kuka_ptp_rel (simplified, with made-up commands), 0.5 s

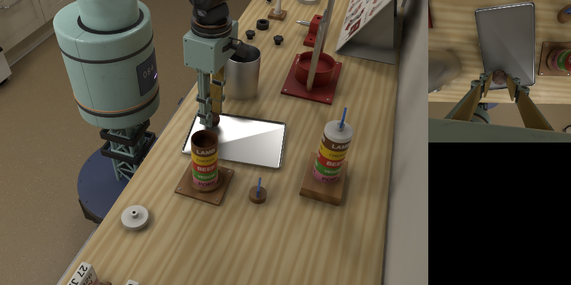R joints 27 31 146 -3 3 -17, 427 -199 52, 0 0 -100, -12 -99 0, 44. Torso joints 154. Camera 702 -941 734, -24 66 -71, 94 34 1

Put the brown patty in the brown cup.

PTP_REL {A1 5.41, A2 -8.05, A3 -7.88, A4 1.78, A5 16.01, A6 1.26}
GRIP(40.8)
